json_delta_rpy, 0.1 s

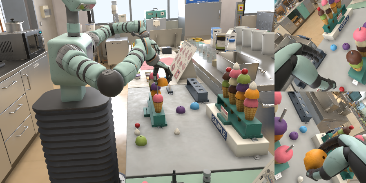R 449 -178 1047, 0 -1 -100, 91 42 0, 45, tips 12 10 104, 17 68 105, 4 68 105. L 435 218 1094, -9 -18 -98, -90 43 0, 59, tips 13 -4 105, 18 -74 105, 4 -75 106. Base. Camera 317 -1215 1398, 1 94 -35, 100 -3 -6

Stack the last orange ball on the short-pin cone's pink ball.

{"right": {"position": {"x": 0.8, "y": 9.1, "z": -1.7}, "rotation": {"roll": -0.5, "pitch": 0.1, "yaw": 1.8}, "grip": 0.38}}
